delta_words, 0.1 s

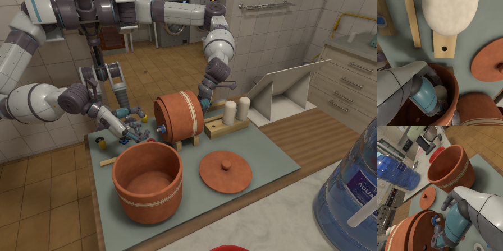R -149 499 601, 81 33 48, 31 46 -83, 30, tips 24 24 134, 24 94 140, 9 55 93. L 11 536 667, -56 17 -81, 12 -95 -28, 42, tips 22 -28 153, 30 -89 154, 6 -90 155. Base. Camera 656, 1 64 77, 100 -2 0

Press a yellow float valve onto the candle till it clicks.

R left 2 down 6 near 5 tipnear 7 ccw 4 tipleft 5 close 5t500506498i499500503m500500499 L up 1 tipaway 0 close 15t501476494i500518496m501511497 B500500500
